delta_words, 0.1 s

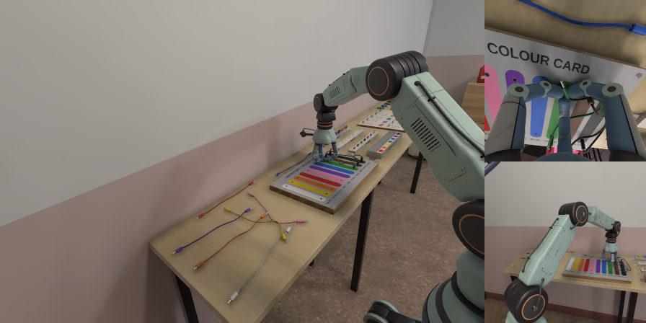R 303 474 951, 0 100 -1, 87 0 48, 8, tips 0 -11 131, 11 6 132, -10 4 132. Base. Camera 495, -4 42 91, 100 9 0

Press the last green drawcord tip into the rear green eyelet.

R up 6 tipaway 0 close 8t500503498i493497496m506498496 B500500500
